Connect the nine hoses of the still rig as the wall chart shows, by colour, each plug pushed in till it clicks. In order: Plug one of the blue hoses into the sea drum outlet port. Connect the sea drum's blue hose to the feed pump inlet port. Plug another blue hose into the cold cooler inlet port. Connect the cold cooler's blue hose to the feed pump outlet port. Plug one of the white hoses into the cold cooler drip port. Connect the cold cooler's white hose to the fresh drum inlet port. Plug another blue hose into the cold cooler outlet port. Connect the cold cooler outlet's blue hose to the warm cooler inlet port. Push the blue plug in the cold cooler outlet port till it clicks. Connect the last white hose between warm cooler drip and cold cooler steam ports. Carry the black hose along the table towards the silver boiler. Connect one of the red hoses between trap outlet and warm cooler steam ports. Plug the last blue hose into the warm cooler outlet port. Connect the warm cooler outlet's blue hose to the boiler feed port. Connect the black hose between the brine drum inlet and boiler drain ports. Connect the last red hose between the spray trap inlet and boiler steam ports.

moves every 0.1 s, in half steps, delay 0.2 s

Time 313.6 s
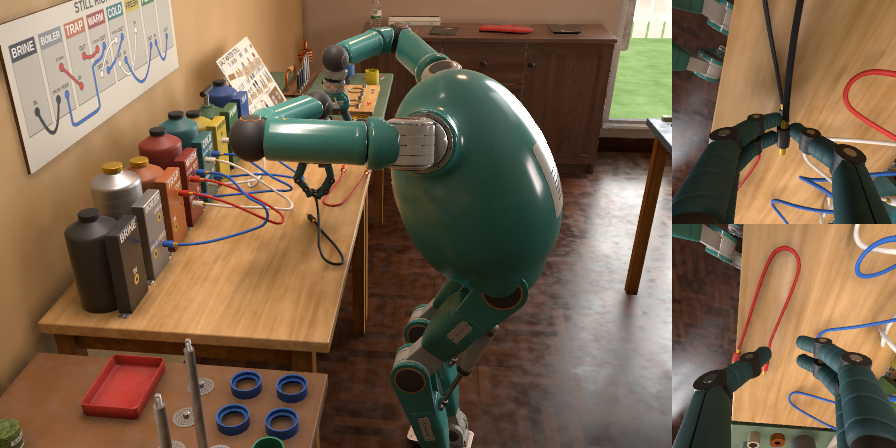C526 R496663717495600505401495487027t500477645i512521647m488521647e547605772 L485676656494600504403496475008t500514644i512490646m488487646e456614586

L497496501
L500498500
hold
hold
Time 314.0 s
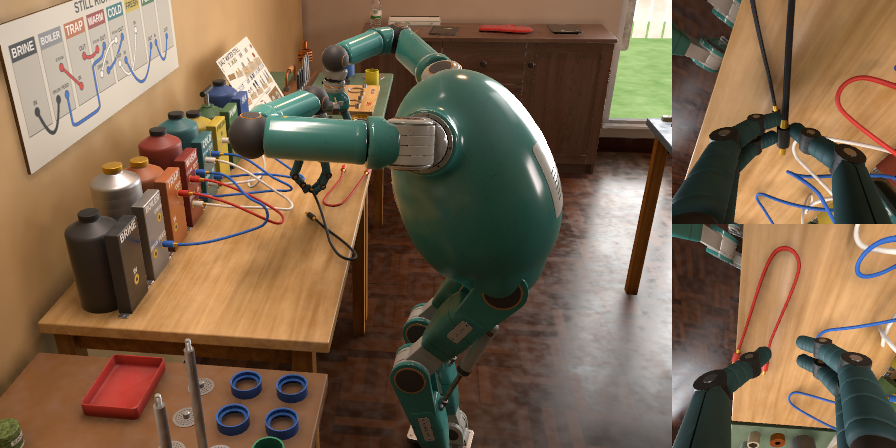C526 R496663717495600505401495487027t500477645i512521647m488521647e547605772 L483674656494600504405496469008t500514644i512490646m488487646e456613586

B500501501
B501505504
B501511508
B501517512
B502523515
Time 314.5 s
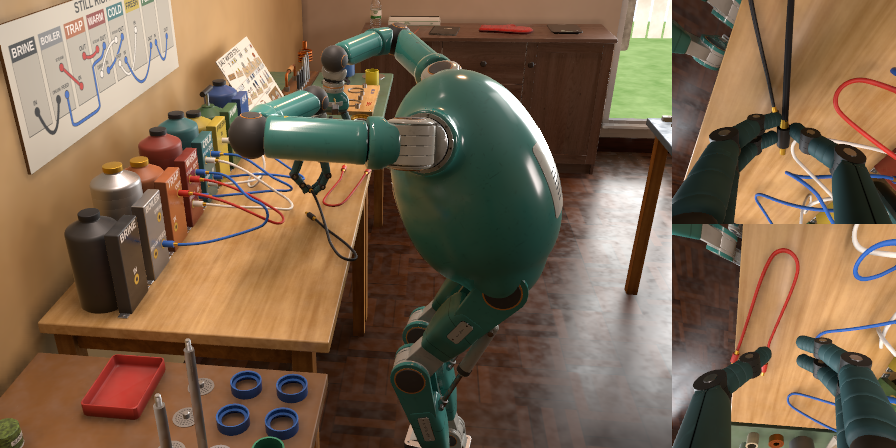C526 R495663715494600504401495487027t500477645i512521647m488521647e546605771 L483674655494600504405495468008t500514644i512490646m488487646e456613585

B503527519
B503530521
B502532523
B502534524
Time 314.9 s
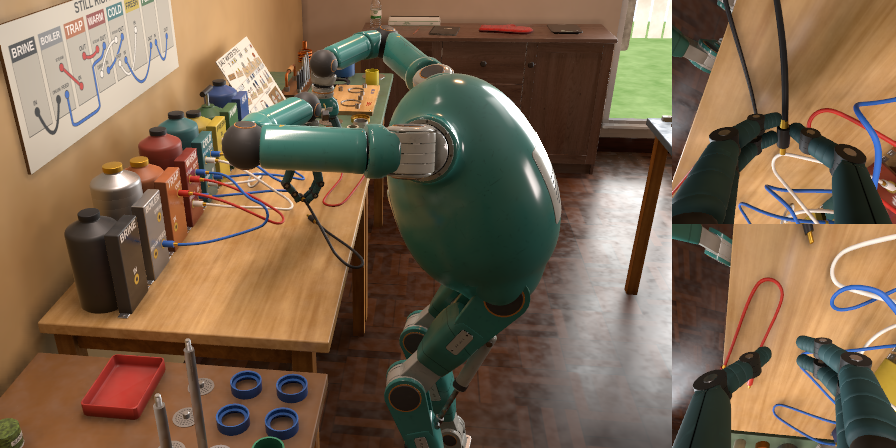C526 R486663698494600504402495481027t500477645i512521647m488521647e532605757 L477674637494600503407495462008t500514644i512490646m488487646e455613565

B503535525
B503535525
B503533524
B503531522
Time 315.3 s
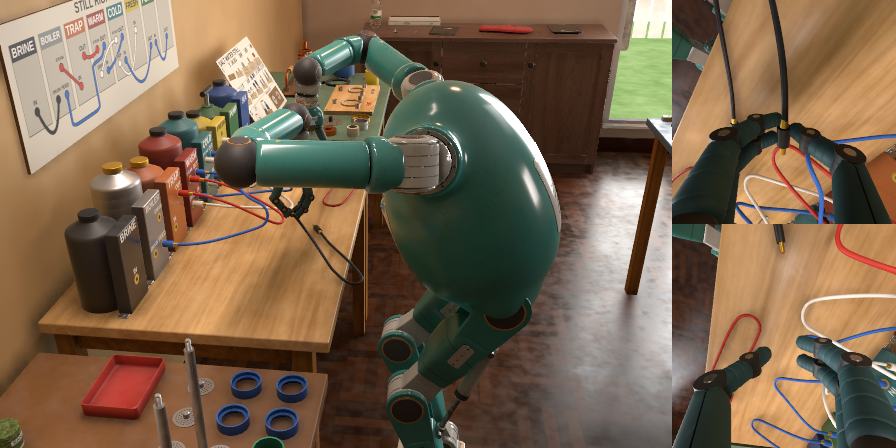C526 R475663677494600504404495473027t500477645i512521647m488521647e518605739 L472674615494600503411496456008t500514644i512490646m488487646e455613542

B502528520
B502523517
B502518513
B501513509
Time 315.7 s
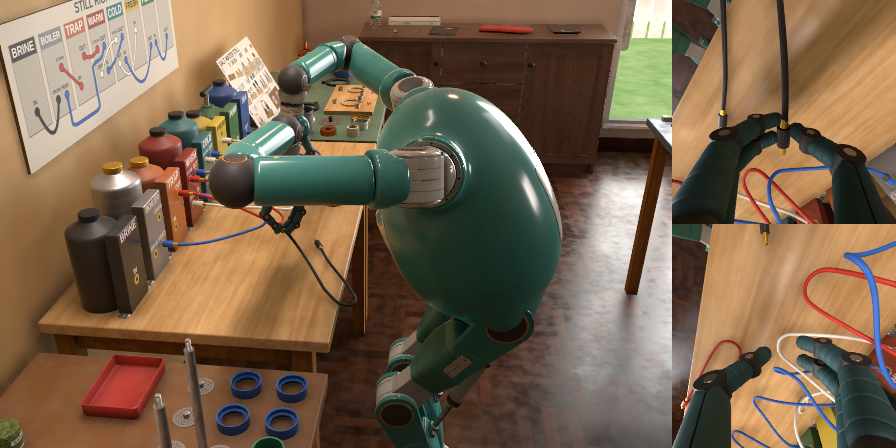C526 R469663660494600504405495468027t500477645i512521647m488521647e509605726 L469674599493600503413496451008t500514644i512490646m488487646e456613527

B500508505
hold
hold
hold
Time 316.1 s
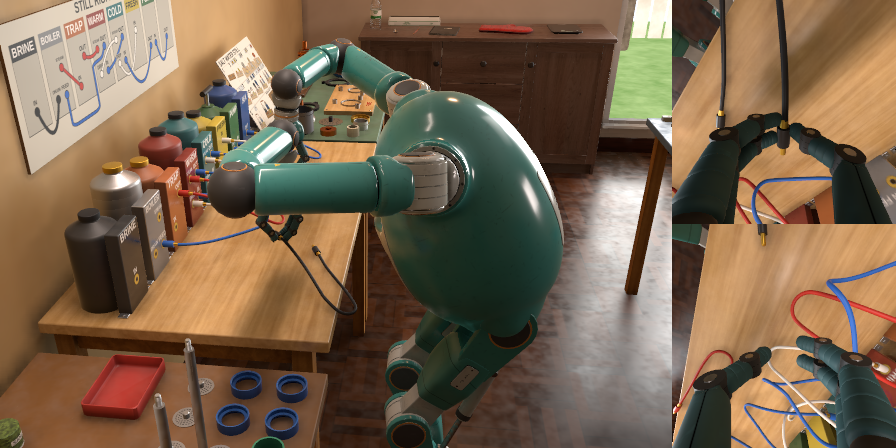C526 R467663653494600504406495465027t500477645i512521647m488521647e504605718 L468674591493600503414496448008t500514644i512490646m488487646e457613517

hold
hold
L489502495500492500500
R501500498 L478506491500482500500
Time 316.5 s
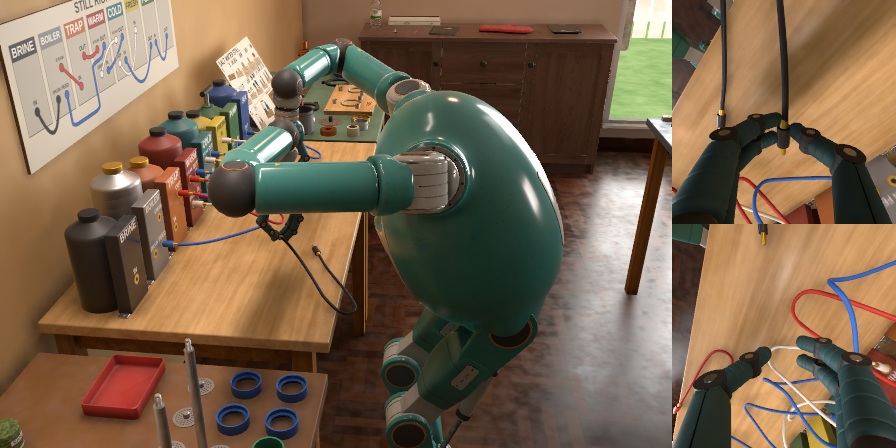C526 R467663654494600503406495466027t500477645i512521647m488521647e504605719 L468674592493600502414496449008t500514644i512490646m488487646e457613517

R506504487 L458514482500468500500
R511506472500502500500 L440518473500456500500
R517512451500504500500 L430520466500448500500
R524518434500504500500 L426518459500446500500
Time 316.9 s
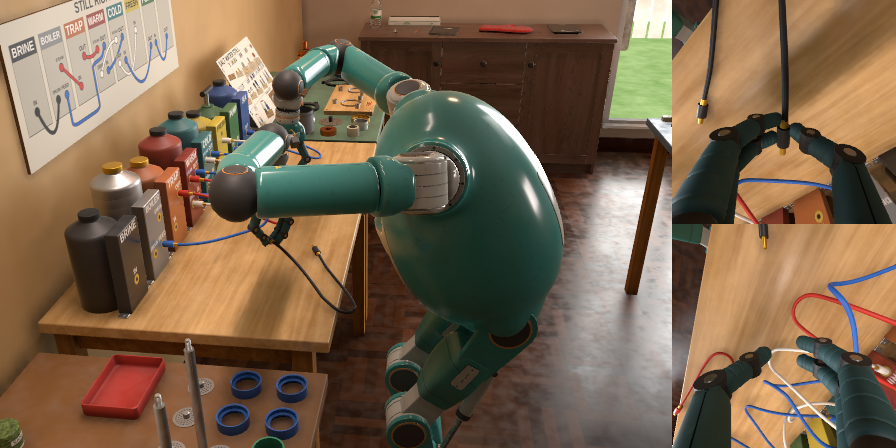C526 R468664651494600503406495466027t500477645i512521647m488521647e501605717 L459677588493600501429496430008t500514644i512490646m488487646e458615513

R523526426500504500500 L429516450500448500500
R515532425500504500500 L432514442500450500500
R507538427498504499500 L437512438499454502500
R500544431498504499500 L440510437499458502500e515496461
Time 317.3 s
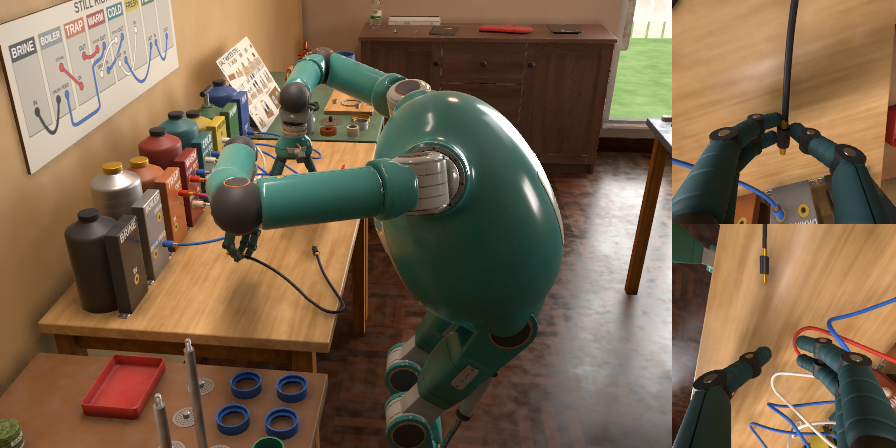C526 R472669635493600504405495469027t500477645i512521647m488521647e487610707 L444681578494600498462496408008t500514644i512490646m488487646e460617505

R499542439 L449508441500464500500
R498536450500502500500e465522454 L458506453500470500500
R497526465 L471504468501480503500
R498516477497502501500 L481502480499488502500
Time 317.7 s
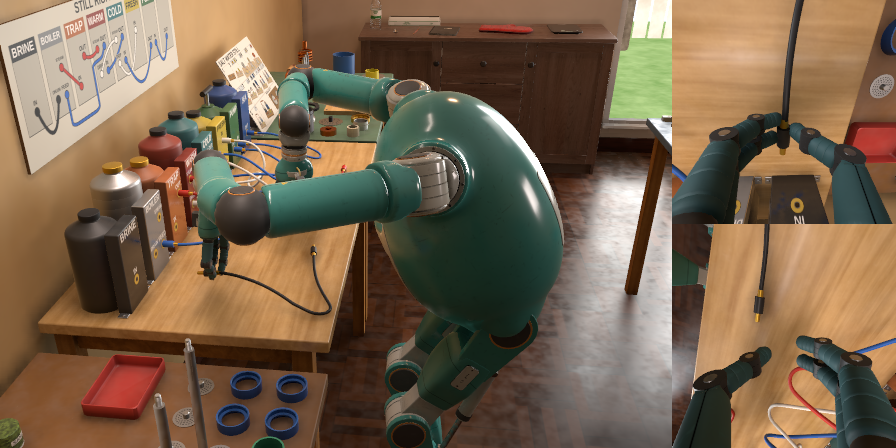C526 R472678622494600504404496471027t500477645i512521647m488521647e477617694 L432683565495600496489496401008t500514644i512490646m488487646e463617498

R499508488 L492502489500494500500
R499504497 L497500496500498500500
hold
hold
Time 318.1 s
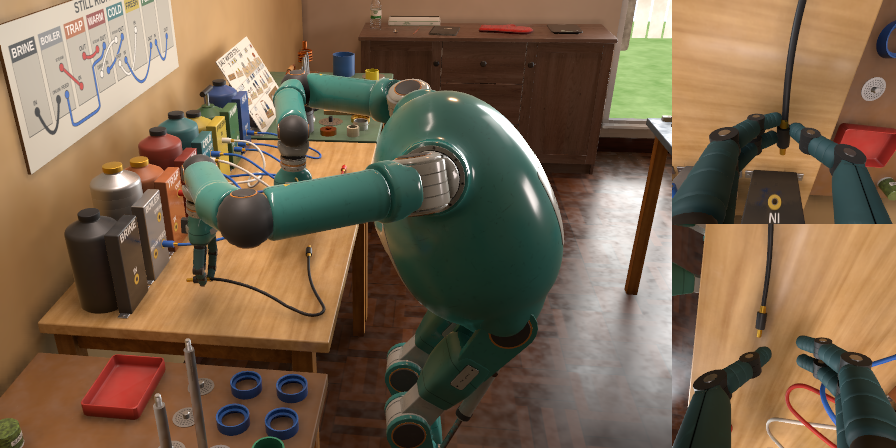C526 R472681618494600503404495472027t500477645i512521647m488521647e475619691 L429683562494600496495496400008t500514644i512490646m488487646e464617497

hold
R510504494500504500500
R522512486500510500500
R536522480503520499500
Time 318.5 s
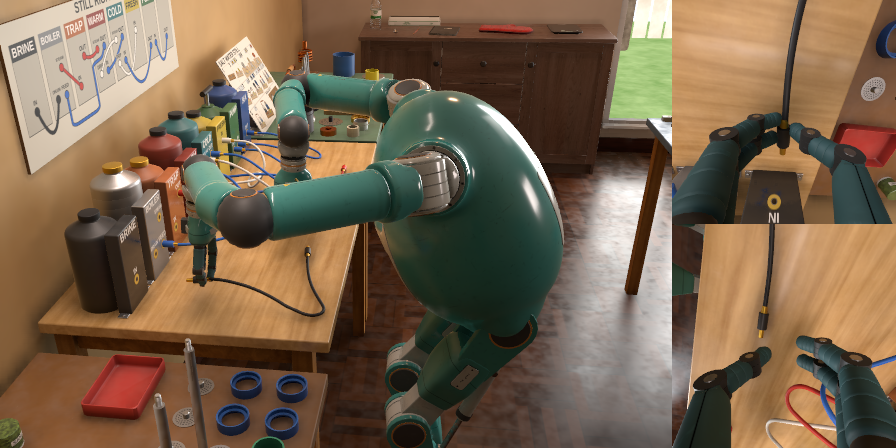C526 R473681618494600503404495473027t500477645i512521647m488521647e475619691 L429683562494600496495495400008t500514644i512490646m488487646e464617497

R543532476503530499500
R532544480500528500500
R517552488500522500500
R506546496500512500500
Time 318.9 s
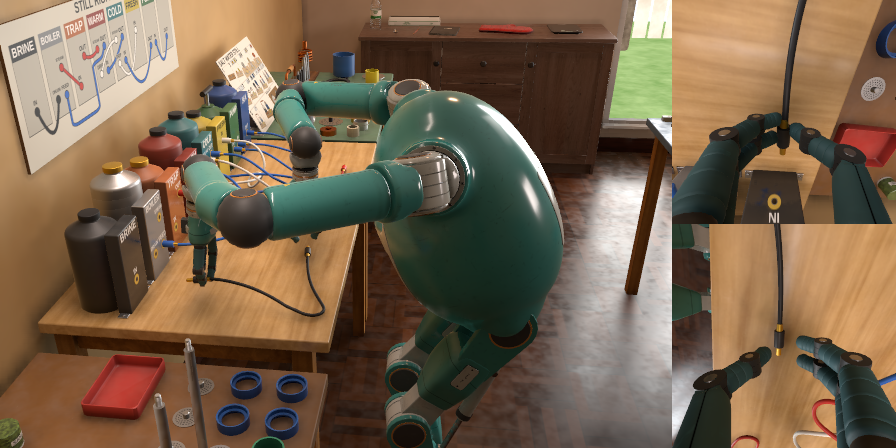C526 R480688613495600505401495491027t500478645i512521647m488521647e471625684 L429683562494600496495495400008t500514644i512490646m488487646e464617497

R503532499
R500518500
R500508500
hold
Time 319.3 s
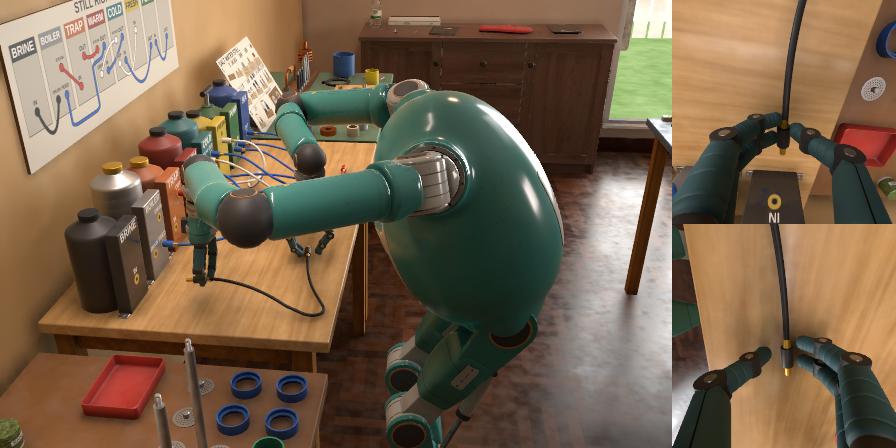C526 R481696613495600505400495497027t500477645i512521647m488521647e472631683 L429683562494600496495495400008t500514644i512490646m488487646e464617497

hold
R500502500
hold
R500504500
R500506500
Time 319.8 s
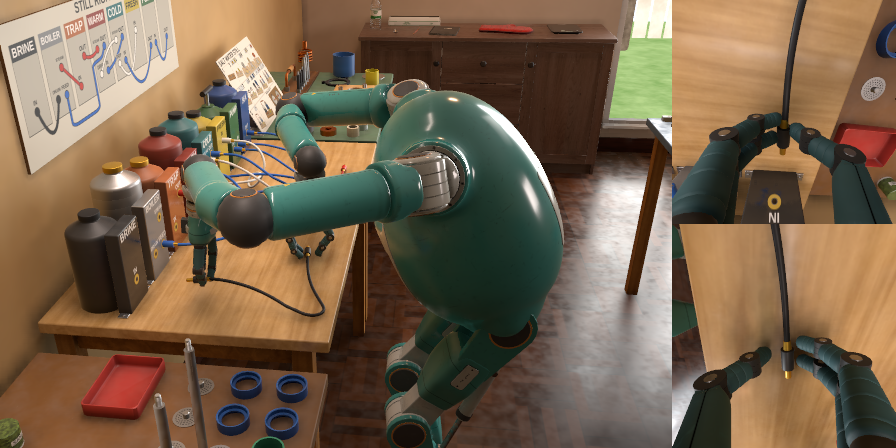C526 R481697613495600505400495497027t500477645i512521647m488521647e472631683 L429683562494600496495495400008t500514644i512490646m488487646e464617497

R500500500
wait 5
Ri500499500m500499500
R500502500t500504500i500494500m500495500
hold
Rt500504500i500494500m500495500
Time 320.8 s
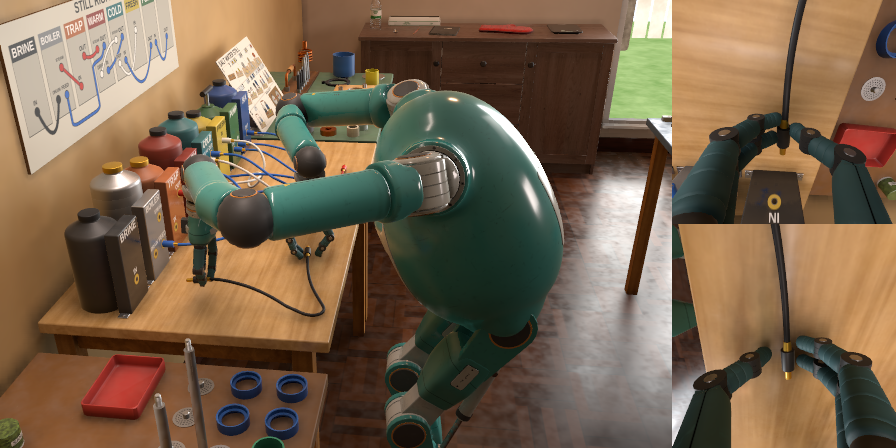C526 R481697613495600505400495496026t500478645i512521647m488521647e472631683 L429683562494600496495495400008t500514644i512490646m488487646e464617497

R499504502t500505500i500494500m500495500
Ri500494500m500495500
Rt500504500i500494500m500495500
Rt500504500i500494500m500495500
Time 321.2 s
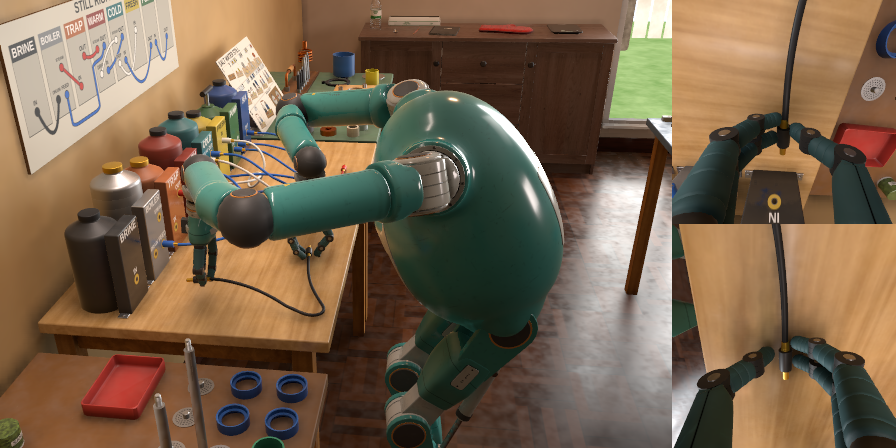C526 R482697613495600505400495496016t500482645i512514647m488515647e472632683 L429683562494600496495495400008t500514644i512490646m488487646e464617497

Rt500500501i500494500m500499500
Rt500507498i500494498m500494498
Rt500515493i500488494m500488495
Rt500522490i500484492m500484493
